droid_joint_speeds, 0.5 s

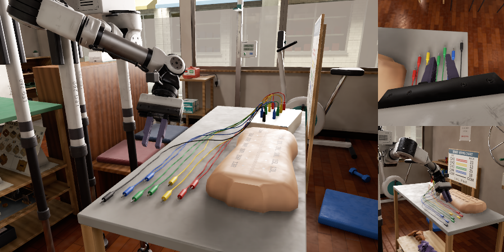R joints 95 107 -111 139 -129 93 121, 521 -319 898, 7 -69 -72, -96 -24 14, 22. Torso joints 648. Base. Camera 847 -860 1130, -37 88 -30, 92 38 -3

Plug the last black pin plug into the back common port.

[0.23, -0.16, -0.42, 0.00, -0.49, -0.07, 0.47, 0.80, 0.000, 0.000, 0.000, 0.000]
